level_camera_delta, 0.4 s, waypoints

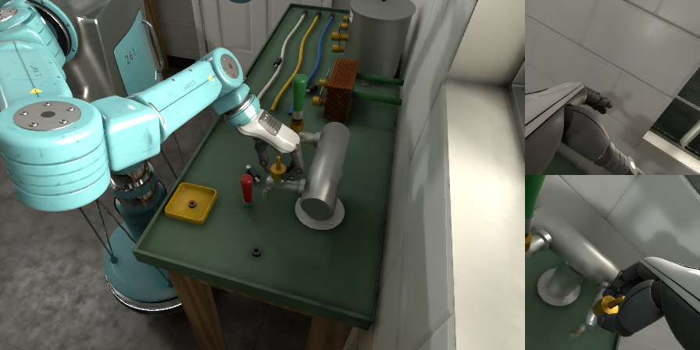R 21 509 482, 0 100 1, 93 1 -36, 21, tips 13 29 124, 24 65 125, 6 65 125. L 60 153 740, 33 35 -88, -94 1 -35, 96, tips 15 12 123, 21 -106 124, 4 -106 125. Base. Camera 704, -1 74 68, 100 2 0

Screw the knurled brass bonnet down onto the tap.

R501500499499611501486t505516495i499491498m500493497 L500500500 B500500500
